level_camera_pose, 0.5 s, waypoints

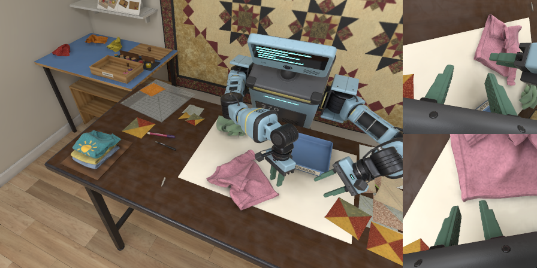R 279 820 627, 2 99 -14, -43 13 89, 29. L 407 744 539, -63 76 14, -45 -51 73, 49. Base. Camera 900, -1 68 74, 100 1 0
R570705407502599486457513589029 L602686385437576514455449573049 B500500500

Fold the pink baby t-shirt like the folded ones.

R571708404501599486462513591029 L603686384437577513456452576049
